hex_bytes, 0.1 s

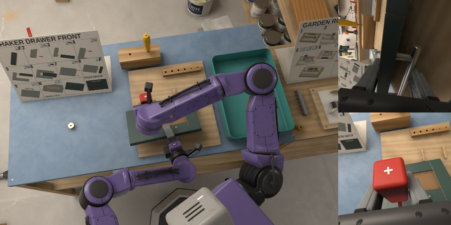R -84 966 370, -12 84 53, 98 0 21, 46. L -11 1149 317, -31 45 84, 11 89 -44, 55. Base. Camera 2066, 0 94 34, 100 0 0

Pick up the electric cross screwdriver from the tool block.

8008008008008008009DD800800800800800800D68800800800
